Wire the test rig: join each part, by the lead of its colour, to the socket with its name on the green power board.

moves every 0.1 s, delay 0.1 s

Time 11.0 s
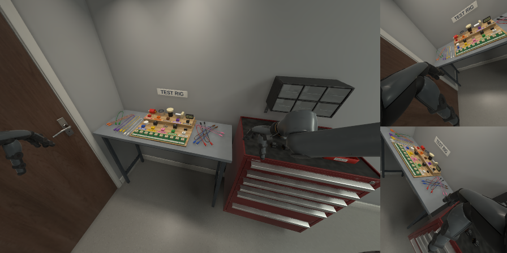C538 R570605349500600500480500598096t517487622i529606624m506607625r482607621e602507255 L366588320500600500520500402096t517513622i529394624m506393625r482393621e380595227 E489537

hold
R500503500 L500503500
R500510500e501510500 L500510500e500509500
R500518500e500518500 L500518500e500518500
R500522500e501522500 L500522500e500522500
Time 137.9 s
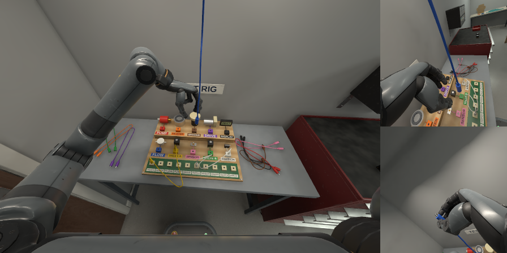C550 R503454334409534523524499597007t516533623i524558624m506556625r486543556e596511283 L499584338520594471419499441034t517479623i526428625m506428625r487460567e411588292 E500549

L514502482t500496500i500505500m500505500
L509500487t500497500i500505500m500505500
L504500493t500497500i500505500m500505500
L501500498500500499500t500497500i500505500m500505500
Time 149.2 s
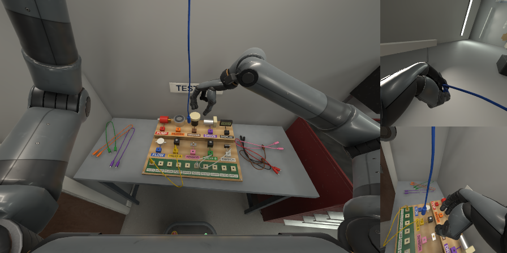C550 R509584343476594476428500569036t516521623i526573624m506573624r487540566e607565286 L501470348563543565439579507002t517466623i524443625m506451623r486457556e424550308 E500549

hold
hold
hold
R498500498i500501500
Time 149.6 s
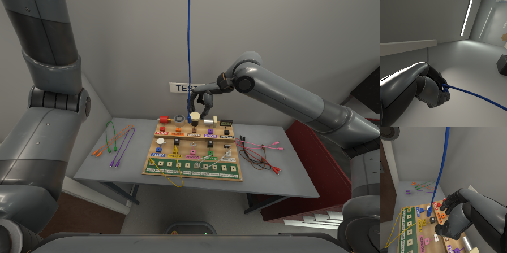C550 R506585340476594476428499569036t517521623i526573624m506573624r487540566e607566286 L501470348563543565439579507002t517466623i524443625m506451623r486457556e424550308 E500549

R490501492t500504500i500497500m500496500
R482502487
R483501487t500504500m500496500
R489500490t500503500i500497500m500496500
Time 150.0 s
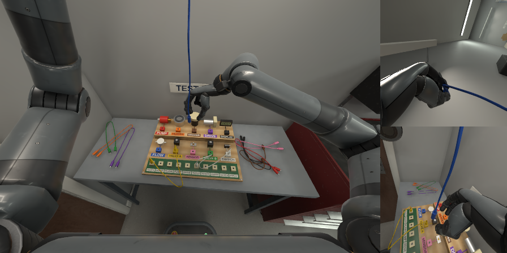C550 R502586337476594476428500569031t517523623i526571624m506570624r487540566e606566287 L501470348563543565439579507002t517466623i524443625m506451623r486457556e424550308 E500549

R495499494t500503500m500496500
R499499499t500503500i500497500m500496500
Rt500503500i500497500m500496500
Rt500503500m500496500
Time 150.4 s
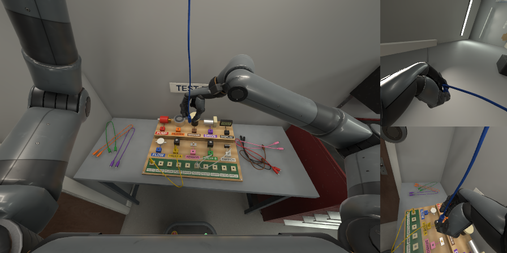C550 R499586335476594476428500569024t517526623i525568624m506566624r487540566e605567288 L501470348563543565439579507002t517466623i524443625m506451623r486457556e424550308 E500549

Rt500503500i500497500m500496500
R500500500t500503500m500496500
Rt500503500i500497500m500496500
Rt500503500i500497500m500496500
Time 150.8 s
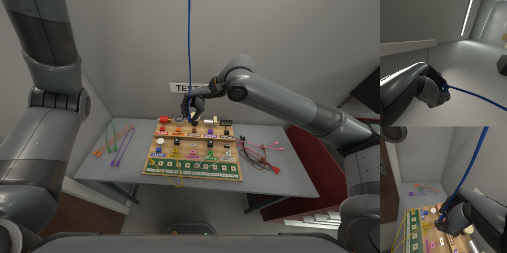C550 R499586335476594476428499569016t517530623i525564624m506561624r487540566e605567288 L501470348563543565439579507002t517466623i524443625m506451623r486457556e424550308 E500549

Rt500503500m500496500
Rt500503500i500497500m500496500
Rt500503500i500497500m500495500
Rt500504500i500497500m500495500
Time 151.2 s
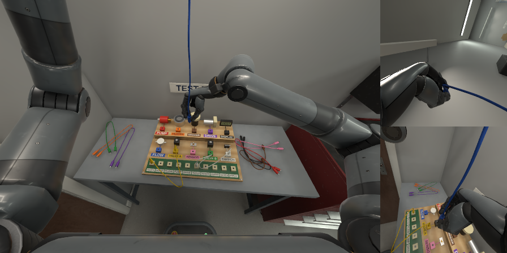C550 R499586335476594476428499569009t517533623i525561624m506556624r487540566e605567288 L501470348563543565439579507002t517466623i524443625m506451623r486457556e424550308 E500549

Rt500499500i500497500 Lm500498501
Rt501504499i500499500m500499499
Rt501511497i500497499m500497498r500500497
Rt502517495i500495498m500496497
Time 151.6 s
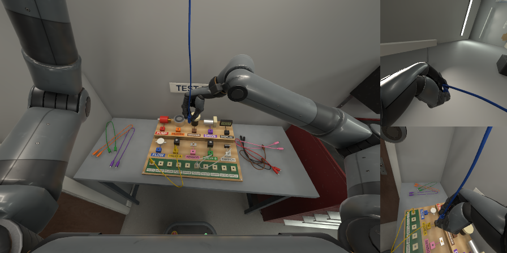C550 R499586335476594476428499569006t517533624i525559624m506552625r487540566e605567288 L501470348563543565439579507003t517466623i524443625m506451623r486457556e424550308 E500549

Rt501514495i500494497m500495497r500500497
Rt501513496i499490497m500495498r500500497
Rt501509497m500498500r500500497
Rt501506498i499490497m500501501r500500497
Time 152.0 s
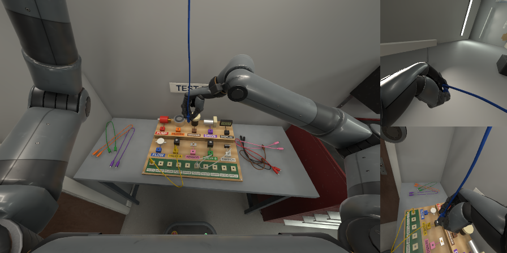C550 R499586335476594476428499569000t516539622i525562624m506549622r487540563e605567288 L501470348563543565439579507003t517466623i524443625m506450623r486457556e424550308 E500549

Rt502507498r500500497 Li499514494m500499501
R501500501499500501500t502512496i499489496m500499500 L497503499500500501500t504480493i499517493m500502500
R501500502t503513495i499489496r500501498 L494508499499501502500t504479492i499517492m500502499
R502500503499499502500t503514495i499488496r500501498 L489515498497501503500t504478492i498519492m500504499
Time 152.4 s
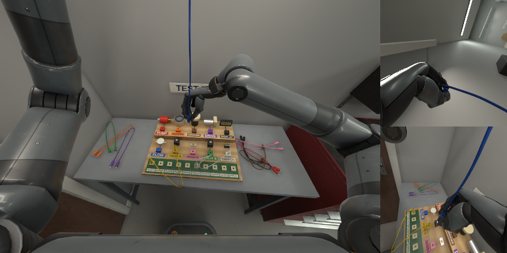C550 R499586335476594476428499569000t516538623i525561625m506548622r487540559e605567288 L501471348563543565439579507003t517466623i524443625m506450623r486457556e423550308 E500549

R502500504498498502500 L483523497495501504500m500503499
R503500505498497503500 L477531496493501505500
R504500506498497504500i499487496r500501499 L473538495492501507500
R506501507498496505500 L472541495491501508500
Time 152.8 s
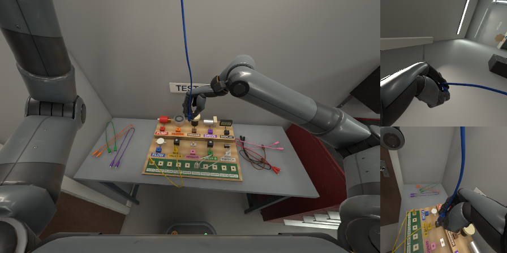C550 R500586337473592473426498567000t516539623i525561625m506548623r487541557e605568287 L494481346561551561434575503000t516465623i524443625m506453623r486457556e418556306 E500549

R507502508498495505500 L473542495490501508500
R508504509499495505500 L474542495490501508500
R509506510499495506500 L474542495490501508500e486523487
R510507509500494506500e501506497 L475543495489500508500i498520491m500499500e486521486
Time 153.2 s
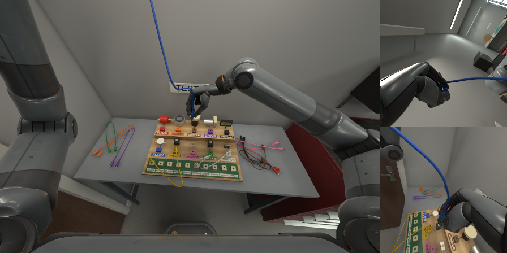C550 R503587340469590468422495562000t516539623i525560625m506548623r486542556e605570286 L482500344555565552426567494000t516465623i524443625m506453623r486457556e409566300 E500549

R511510508501494505500i499487495m500501500 L476545496488500508500
R512513508502495505500 L477545496488499508500
R512514507503495505500m500501501 L478544496488499508500
R511516504505495503500 L480545497488499508500
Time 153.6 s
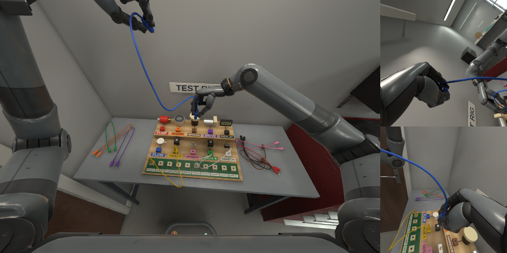C550 R507590343465587466418488556000t516539623i525560625m506548622r486542556e605574285 L472517341548577542420558485000t516465623i524443625m506453623r486457556e402575292 E500549

R510519502506497501500 L481546499488499508500
R510521500506498501500 L483548499488499508500
R509521499506498500500 L485548500488498507500
R507520496507500498500 L487549500488498507500
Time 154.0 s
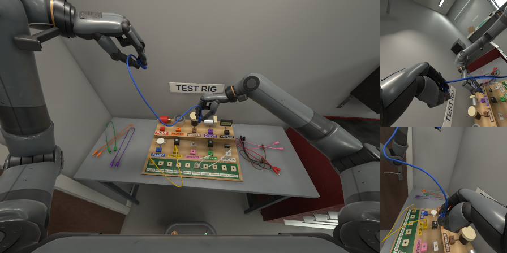C550 R511598345463588471415481550000t516539623i525560625m506548623r486542556e607578281 L463538340538588528414545474000t516465623i524443625m506453622r486457556e397583284 E500549

R505519493506502497500 L488550501488498506500
R504517491505503496500 L490550501489497506500e497517482
R503516490505504495500 L492551502490497505500
R501515488504505495500 L494551502491497505500t506479492
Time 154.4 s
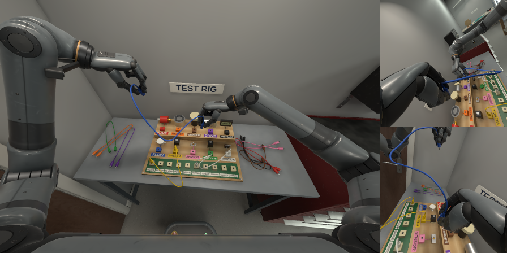C550 R515607343466592480415479549000t516538623i525560625m506548623r486542556e610580275 L456563339528596510412529463000t516465623i524443625m506453622r486457556e395590276 E500549

R500512487503506495500 L495551502491497504500
R499509487502506495500 L497551503492496503500
R499507487502506495500 L498552503493496503500
R498505488501505495500t504514495i499486495m500502501 L499551503494497502500
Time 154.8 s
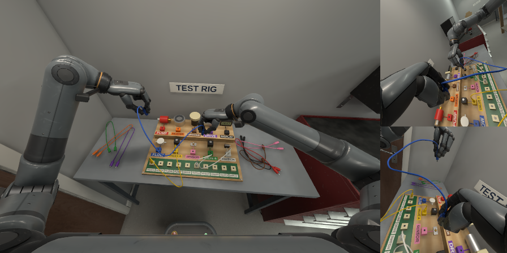C550 R515613338472595488418483555000t516539623i525560625m506548623r486542556e614579270 L454586340522598498412519456000t517465623i524443625m506453622r486457556e394597267 E500549

R499504489500505496500e504495496 L500550503495497501500
R499503490500505497500 L500547504495496501500
R499501492501504498500 L500540503496497501500
R499500494500502498500 L500529502498498501500
